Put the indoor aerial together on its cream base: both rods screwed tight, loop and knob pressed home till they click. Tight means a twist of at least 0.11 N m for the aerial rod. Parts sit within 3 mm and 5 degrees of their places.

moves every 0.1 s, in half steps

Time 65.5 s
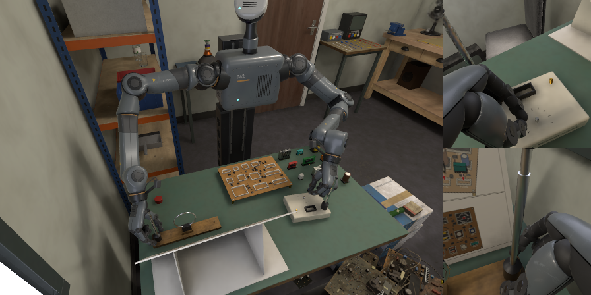C539 R440687362547588488463507407020t517521623i526572625m506544575r487540567e416596464 L589680404459591505486489598000t517459620i524450621m506456573r487460564e645638508

Lt500509503i501489504m500500502r500500502
Lt500510503i501488504
hold
hold
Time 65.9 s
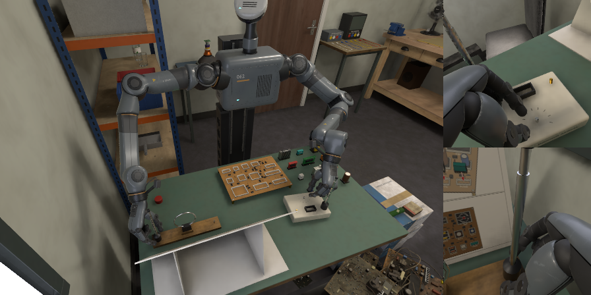C539 R440687362547588488463507407020t517521623i526572625m506544575r487540567e416596464 L588680404459591505486489598003t516467623i525440625m506456575r487460566e645638508

hold
Lt501500500i500501500
Li500501500
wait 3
Re504492496
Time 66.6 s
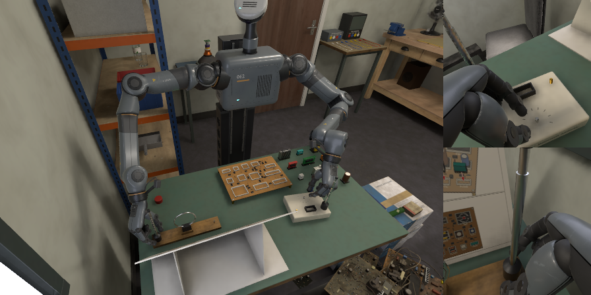C539 R440687362547588488463507407020t517521623i526572625m506544575r487540567e416596464 L589680404459591505486489598004t517468623i525440625m506456575r487460566e645638508

R500500500
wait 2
Re503490494
Re503490494
R500502500501500501500e503490497
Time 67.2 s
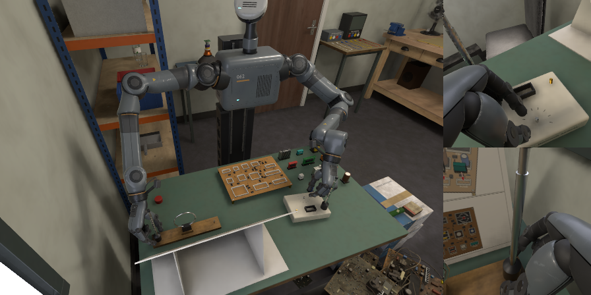C539 R440687362547588488464507407020t517521623i526572625m506544575r487540567e416595464 L588680404459591505486489598004t517468623i525440625m506456575r487460566e645638508

Re501490499
R501500501
Re495502509
Re497498503
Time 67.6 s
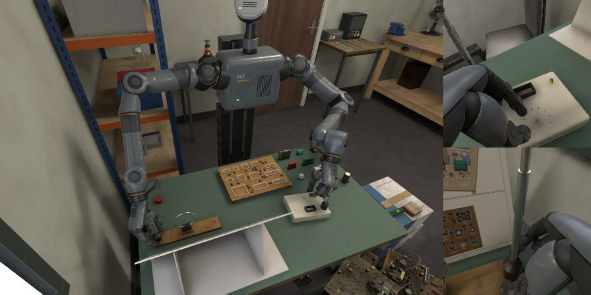C539 R440687362546588489463507407020t517521623i526572625m506544575r487540567e416593463 L589680404459591505486489598004t517468623i525440625m506456575r487460566e645638509

R499500501e499496504
Re490514518
Re486526525
R500504508503500500500e487524523
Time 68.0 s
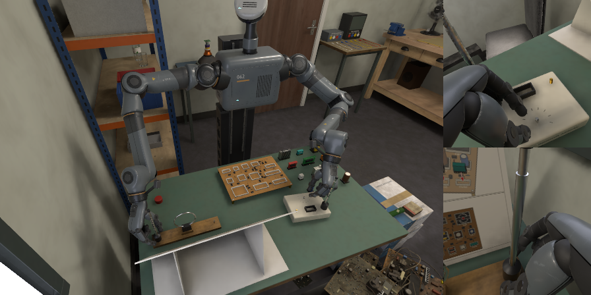C539 R440687362547588488463507407020t517521623i526572625m506544575r487540567e415596465 L589680404459591505486489598004t517468623i525440625m506456575r487460566e645638508

Rt500503500i500496500e492518515 L499502501
R500502497t500508500i500494500 L499516501
R503504497t499510500i499494500 L500528500
Rt500504500i500499499 L501530499
